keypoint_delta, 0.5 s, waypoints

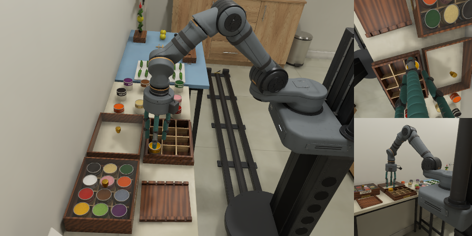R -25 714 825, -3 100 -2, -87 -4 -48, 55. Base. Camera 802, 4 60 80, 100 -7 0

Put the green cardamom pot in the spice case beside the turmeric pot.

R500500501500500499500500499 B501413499
